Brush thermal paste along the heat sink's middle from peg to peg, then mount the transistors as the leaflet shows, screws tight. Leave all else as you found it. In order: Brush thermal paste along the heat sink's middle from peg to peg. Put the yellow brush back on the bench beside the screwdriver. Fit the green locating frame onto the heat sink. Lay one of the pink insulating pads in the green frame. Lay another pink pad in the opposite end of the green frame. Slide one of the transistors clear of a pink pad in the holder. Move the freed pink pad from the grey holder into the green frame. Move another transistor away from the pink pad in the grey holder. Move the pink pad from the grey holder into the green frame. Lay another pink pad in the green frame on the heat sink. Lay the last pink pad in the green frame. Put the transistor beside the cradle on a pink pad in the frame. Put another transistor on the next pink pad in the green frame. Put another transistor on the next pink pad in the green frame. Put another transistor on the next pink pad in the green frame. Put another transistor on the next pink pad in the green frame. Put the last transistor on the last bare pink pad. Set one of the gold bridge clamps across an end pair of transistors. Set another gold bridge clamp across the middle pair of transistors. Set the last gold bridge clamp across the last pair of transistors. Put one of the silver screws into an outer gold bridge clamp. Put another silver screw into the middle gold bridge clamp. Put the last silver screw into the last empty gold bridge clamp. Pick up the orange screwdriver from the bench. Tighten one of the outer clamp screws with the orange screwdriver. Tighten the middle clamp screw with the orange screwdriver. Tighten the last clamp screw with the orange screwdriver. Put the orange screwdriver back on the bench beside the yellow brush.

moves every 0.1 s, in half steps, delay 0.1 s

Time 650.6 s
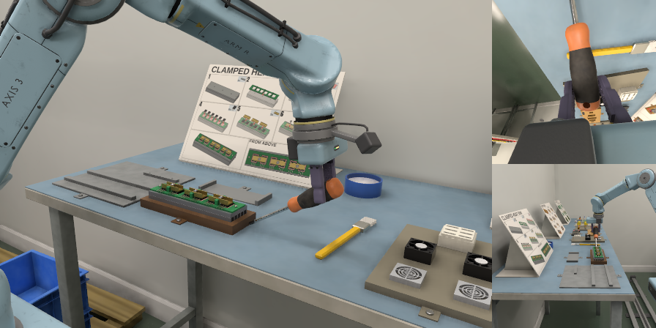C516 R528558406513599491556500583033e449478385

R488498508
R482484512502500502500
R476470516504500504500
R470464521504500506500
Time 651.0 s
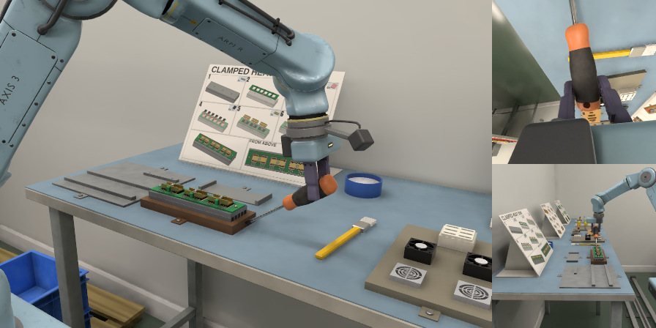C516 R525554408513599492557500582033e446476385

R468464521504500508500
R468468521504498508500
R468470521504500506504
R466472523504500506500
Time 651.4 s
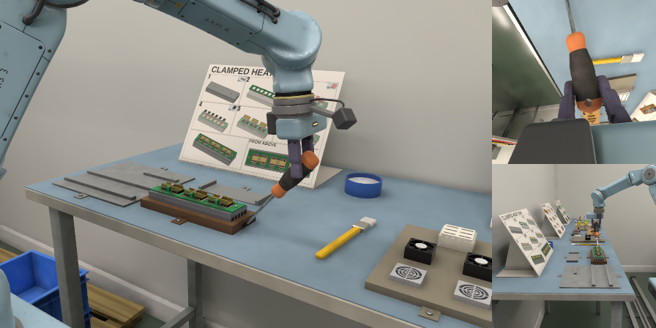C516 R518547413509599494556500583032e441473386

R464474525504500506500
R464478523504500504500
R462480525504500506500
R462482525504500506500
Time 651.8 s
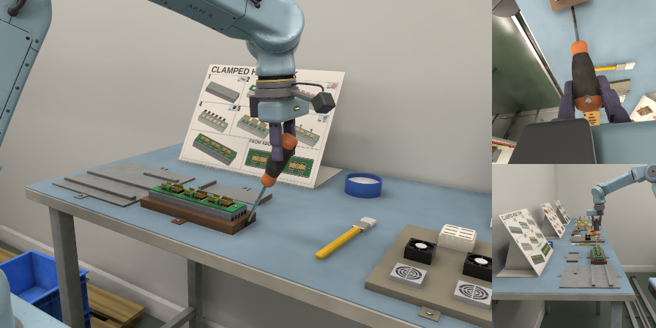C516 R510542418505600496556500583032e435470387

R462486525504500506500
R460488525504500506500
R460492527504500506500
R460494527504500508500
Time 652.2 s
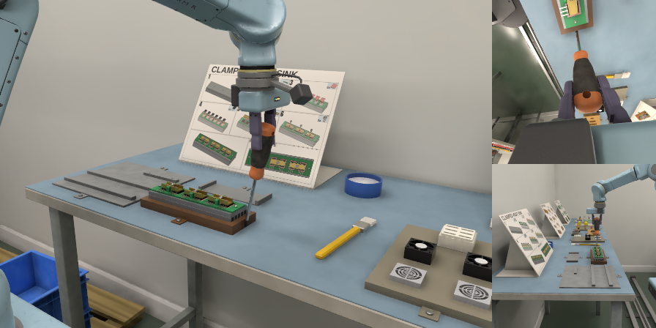C516 R501540424502600498556500583032e430468388

R464498525504500506500
R480502514504500504500
R494506504
R500508500
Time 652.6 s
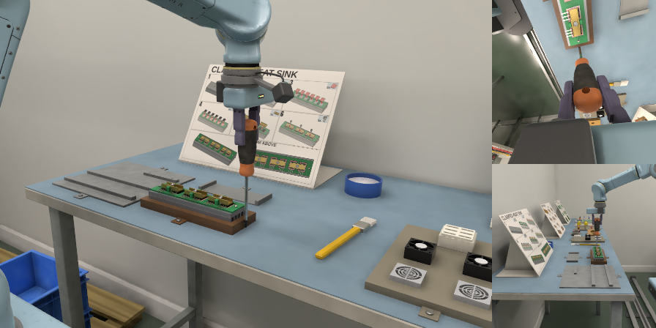C516 R497540427500600500556500583032e428467389

R500506500502500502490
hold
R500508500
hold
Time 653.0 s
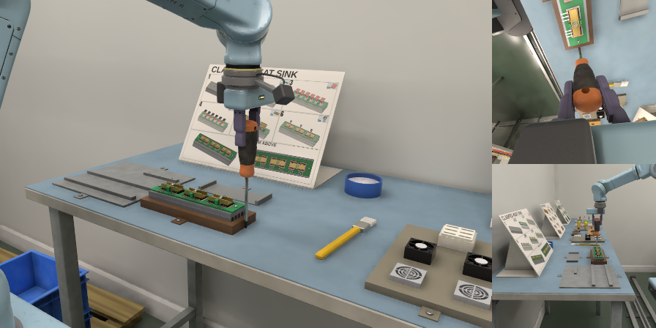C516 R497540427500600501556500583031e428467388

R500508500500500502500
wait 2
R500496500
R500482500
R500456500
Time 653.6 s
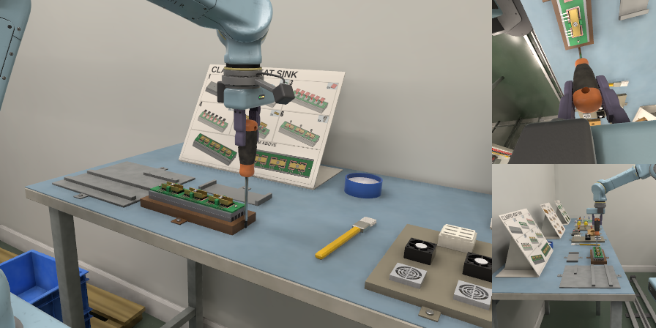C516 R497538427499600500556500583031e428467389

R498438500502496500500
R486440508500480500500
R474454518500466500500
R459476531500452500500
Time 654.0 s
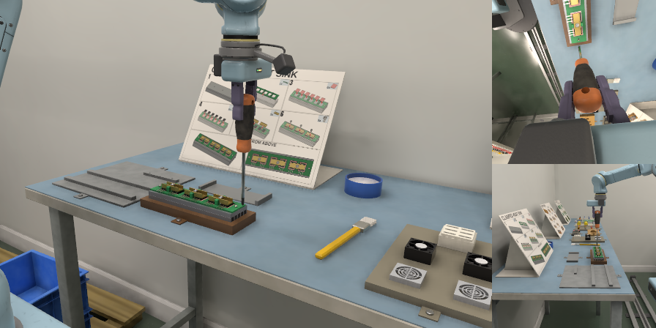C516 R494526429499600501544500590031e424466389

R453494535500448500500
R466502527500460500500
R482504516500478500500
R492502506
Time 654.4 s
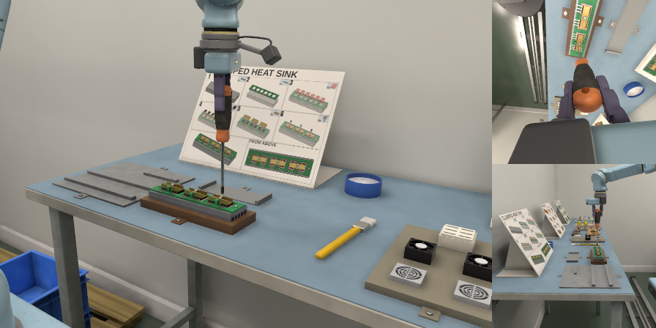C516 R487526435499600500517500599031e420464389

R496500502500498500500
hold
hold
R500500500500500498500
hold
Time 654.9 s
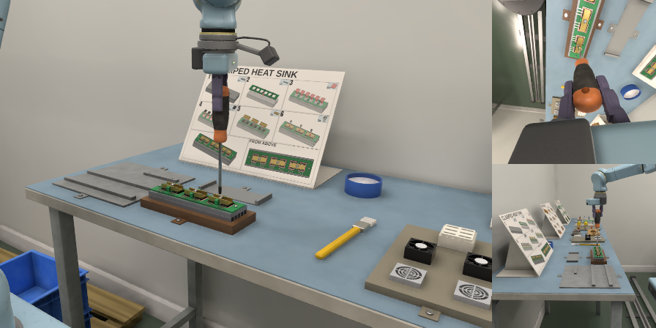C516 R486526435499600500516500599031e419464389

hold
hold
R502502498
hold
R502506500
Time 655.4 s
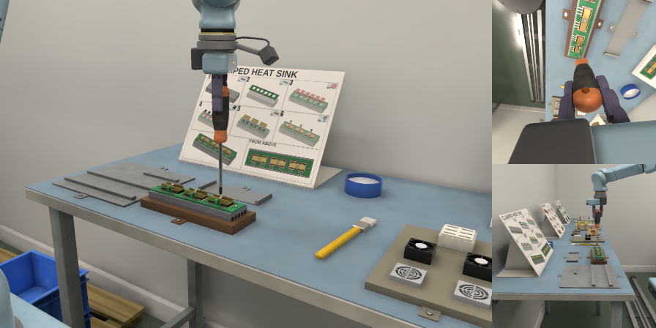C516 R487526435500600500515500599031e419464389

R500506500
R500506500
R498504500500508500500
R494504502500542500500
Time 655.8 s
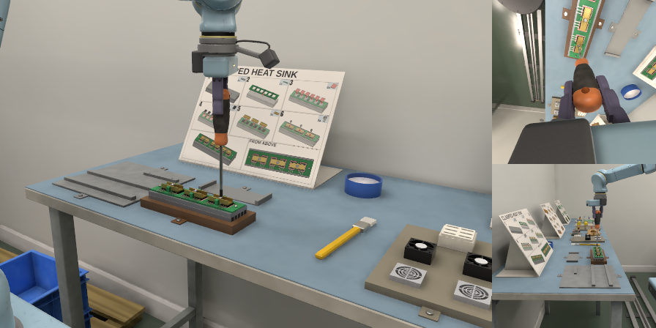C516 R486528435500600500516500599031e420464389

R490504504500578500500
R490504506500594500500
R490504508500596500500
R492504510500596500500
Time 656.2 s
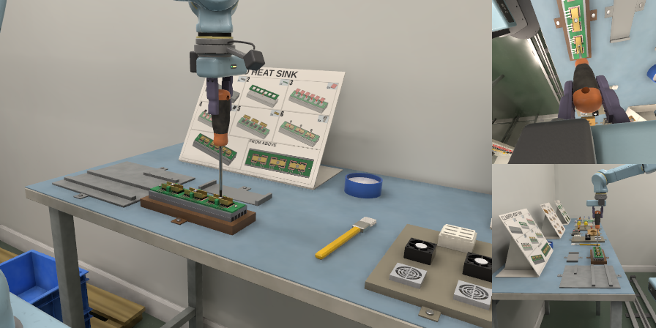C516 R485528436500600500567500575031e417464390

R494504510500594500500
R496506512500594500500
R498504512500596500500
R500504514500596500500
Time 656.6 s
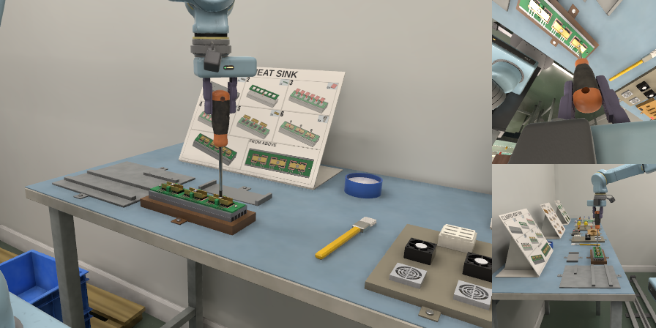C516 R483528438500600500599500513031e417464392

R500504512500584500500
R502504508500552500500
hold
hold
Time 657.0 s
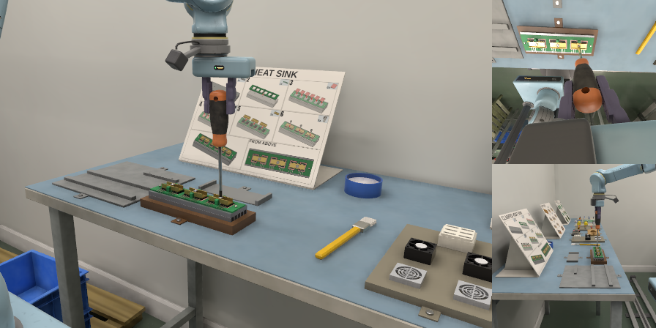C516 R483528440500600500593500464031e417464393

R500504500
R500504502500508500500
R502504504502544500500
R506504508502578502500
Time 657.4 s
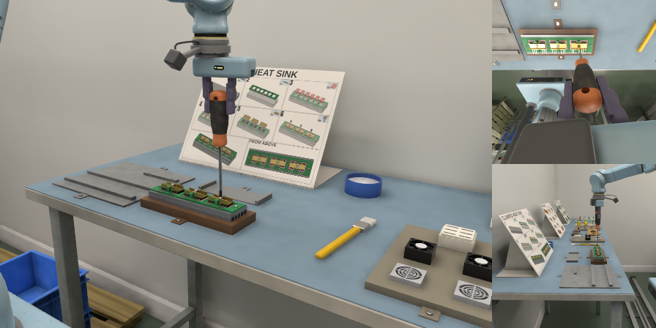C516 R483528440501600500591499458031e417464393

R508504512500592502500
R510504510500596502500e514506506
R510504506502600500500e514504504
R514504504502602502500
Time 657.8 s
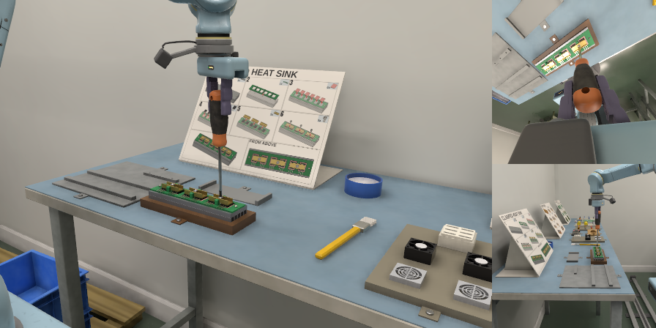C516 R485528442501600499550499414031e419465395

R514504502502602502500
R516504500502602502500
R514504498502604500500
R512504498500602500500
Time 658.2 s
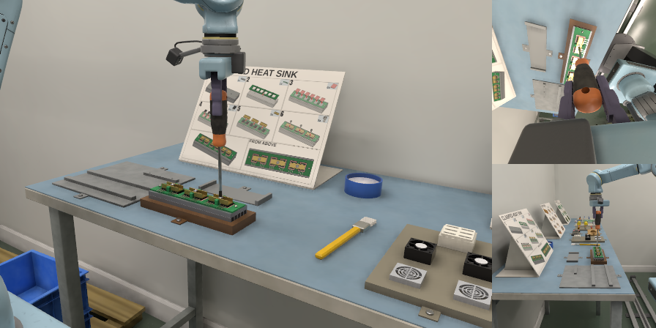C516 R488528442500600500467500406031e421466397

R512504492502604500500
R510504490502606500500
R508504488502604500500
R506504486502602500500
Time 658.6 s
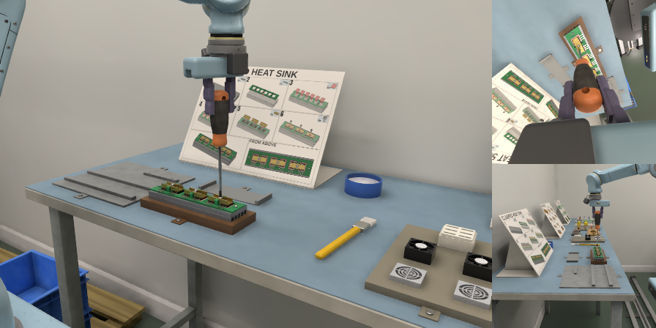C516 R490528440500600499410500457031e421466398

R504504486502604500500
R500504488500604500500
R500504492500572500500
hold
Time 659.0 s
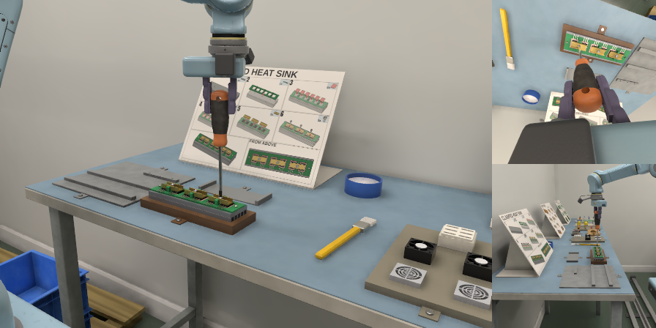C516 R491528438500600499405500530031e420466399

R502504500500506500500
hold
R498504500500500498500
R498498500
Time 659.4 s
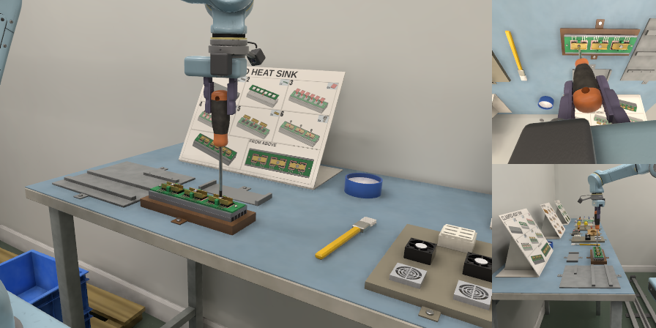C516 R491528437499600500407499536031e419465399

R500490502
R502490504500470500500
R502494510500428500500
R500500512500404500500
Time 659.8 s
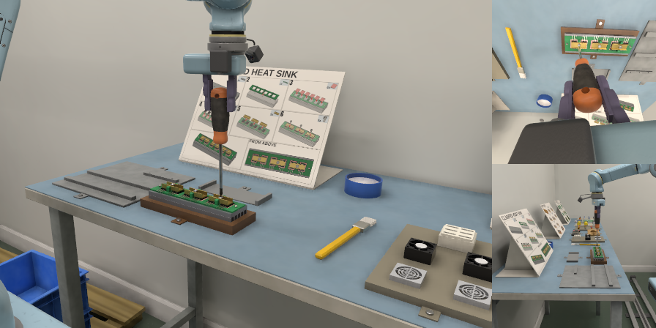C516 R491527438500600500402500520031e420466399

R498502512500400500500
R496502510500398500500
R494502514498398500500
R490500514498396500500e504500490
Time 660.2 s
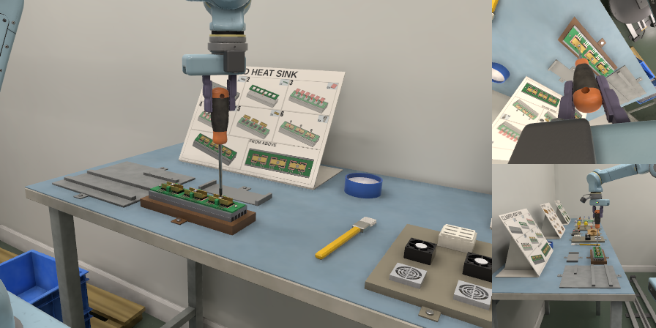C516 R490527441500600500415500447031e421466398

R490500508500398500500
R488500502500398500500
R484500502500398498500
R484500500500396498500
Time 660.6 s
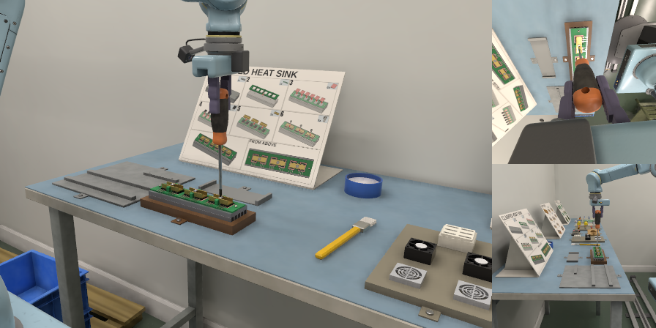C516 R488527442500600500478500403031e420465396

R488500500498398500500
R490500498498400500500
R490500494500402500500
R488498490500402498500
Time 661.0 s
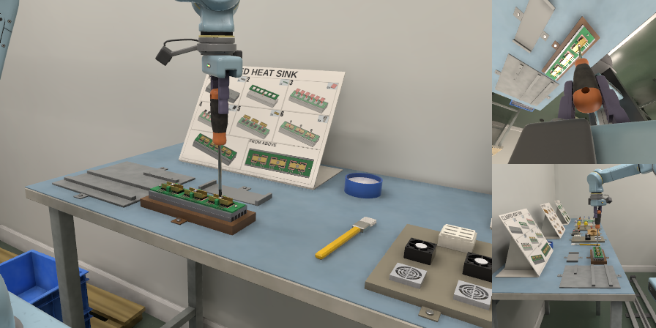C516 R485527442500600500551500414031e419465394

R490500488500402498500
R494500486500402500500
R498500490498404500500
R496500490498406498500
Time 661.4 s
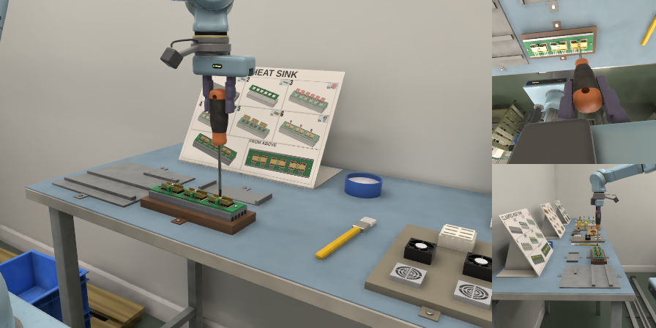C516 R483527439500600500596500471031e417464393

R498498486500406498500
R504498486500406500500
R508500488500404500500
R508500490500406500500
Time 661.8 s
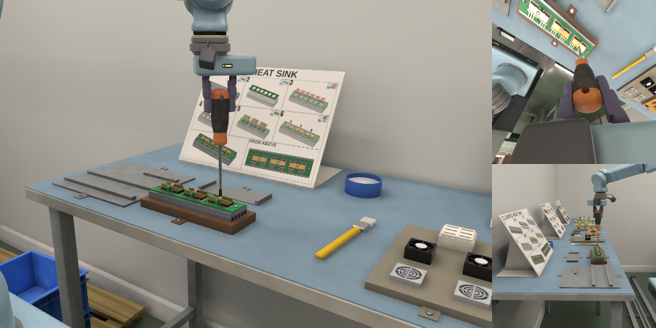C516 R484527437500600500591500542031e417464391

R510500490500406500500e510502488
R512500492500404500500
R512500494500402500500
R508502498500426500500
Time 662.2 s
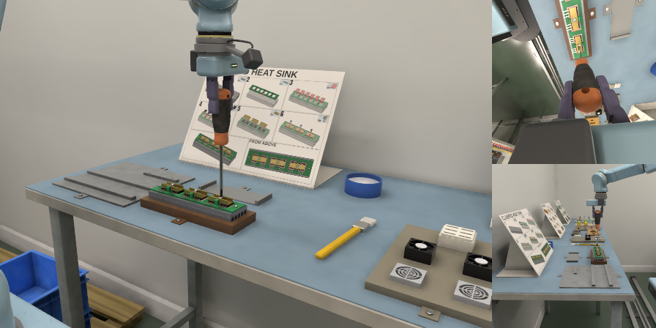C516 R486527435500600500540500592031e419464389

R504508498500464500500
R498510500500512500500
R492508500500562500500
R488508506498590500500
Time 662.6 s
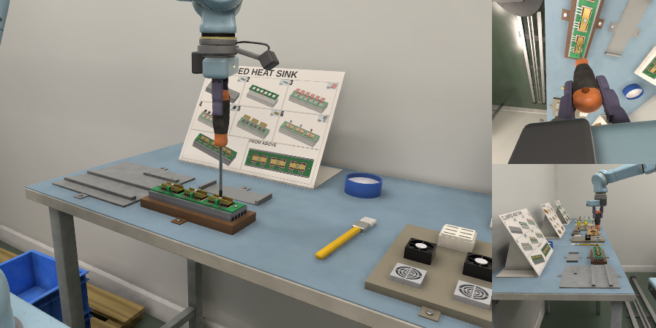C516 R486528435500600501528499596031e419464389

R488506508498598500500
R488506512498596500500
R494506510500596502500
R494506512500598502500
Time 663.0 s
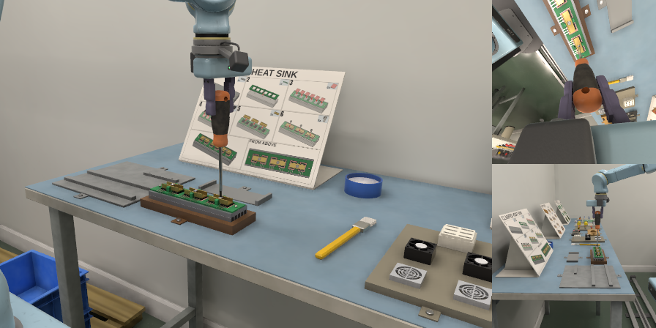C516 R484528437501600500584499554031e417464391

R496506512500598502500
R496506514500598500500
R502506514500596502500
R502506512502596502500
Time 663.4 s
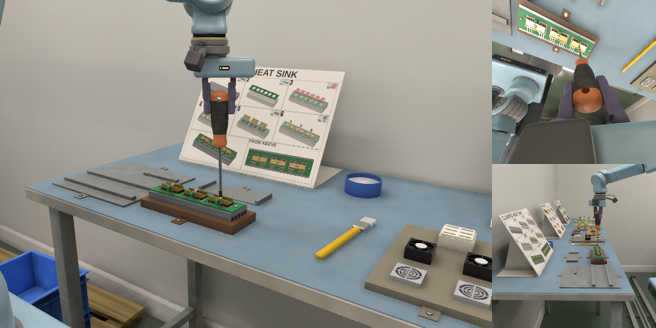C516 R483528439501600500599499485031e417464393

R506506512502598502500
R508506514500602502500
R510506512500600502500
R512506508502600502500
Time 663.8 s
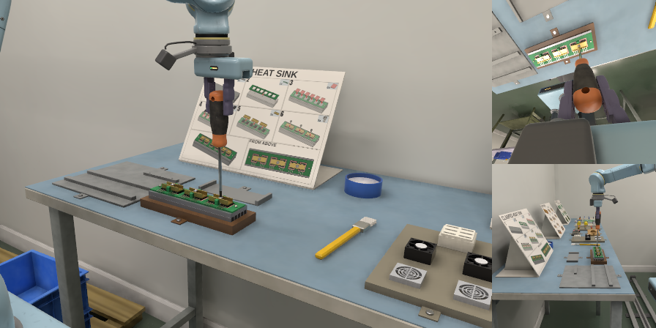C516 R484528442500600499563499422031e418465395

R514506506502602502500
R514506504502604502500
R514506500502604500500e510504504
R514506498502604500500e510504502
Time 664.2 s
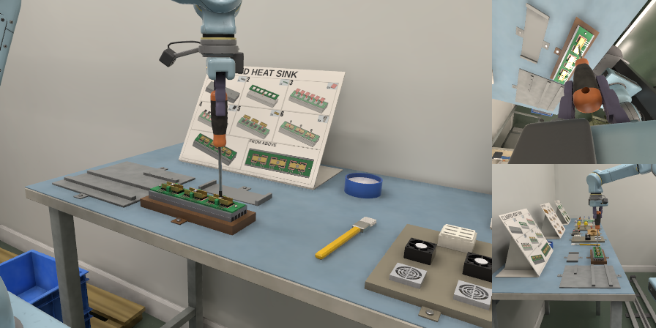C516 R487528442500600500492500400031e420465397

R512506496502606500500
R512506494502604500500
R514506490502604502500
R512506488502606502500
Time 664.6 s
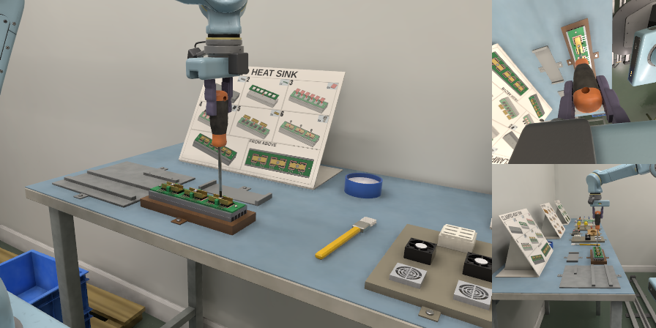C516 R490528441500600499425500434031e421466398

R506506486502606500500
R502506488500606498500
R500506488500604500500
R500506490500588500500
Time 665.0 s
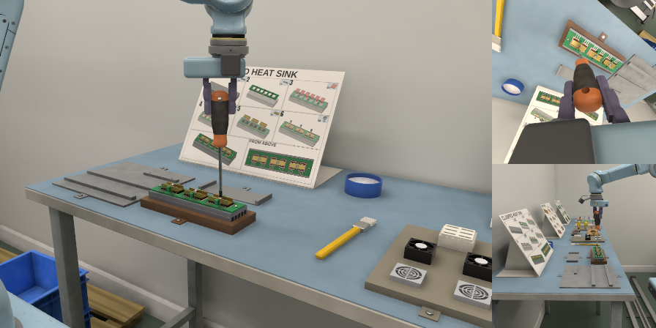C516 R491528438500600500400500506031e420466399

R500506492502550500500
hold
hold
hold
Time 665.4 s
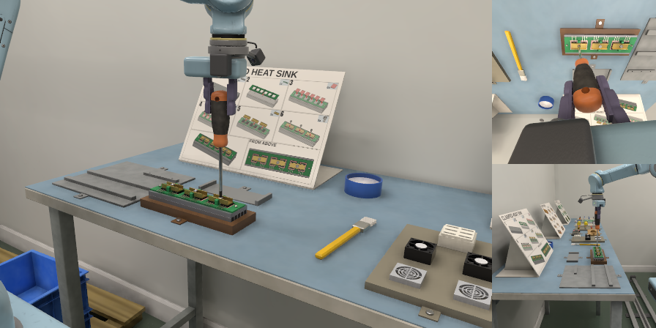C516 R491528437499600500407499536031e419466399

R498498504498502498500
R498490506498496498500
R500490506500460498500
R502496510500420500500
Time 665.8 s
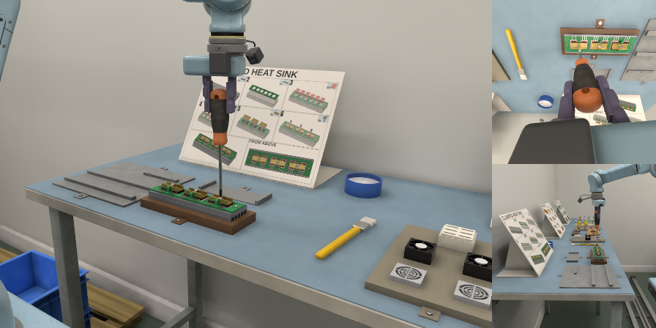C516 R490527438500600500403500525031e419466399

R502500512500400500500
R498502514500396500500
R496502510500398500500
R492502512498400500500
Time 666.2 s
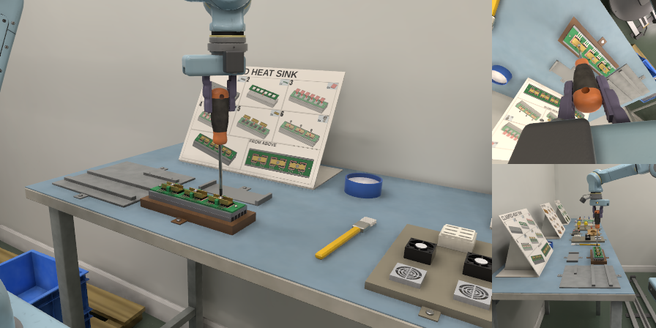C516 R490527441500600500413500451031e420466398

R490500510498398500500
R488500510498396500500
R488500504500396500500e498498486
R484500500500398498500e496496484
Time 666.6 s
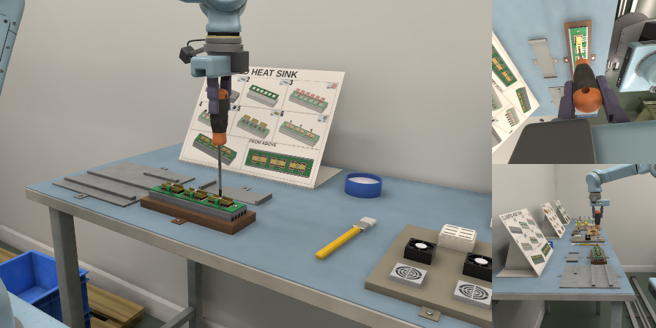C516 R488528443500600500473500404031e421466397

R484498498500398498500
R486500502498398500500
R490502496498400500500
R492500492500402500500
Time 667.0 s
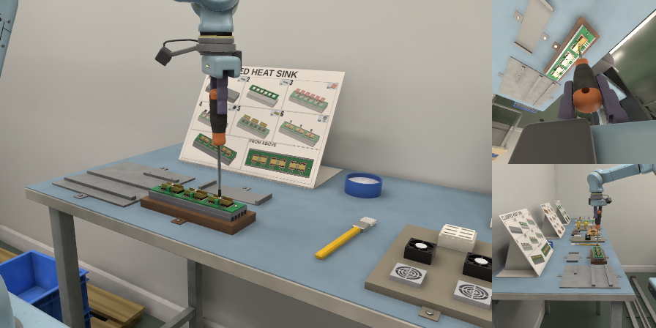C516 R485528442500600500548500412031e419465395

R492498490500404500500
R490500488500404498500
R492500486500402498500
R498498486500404500500
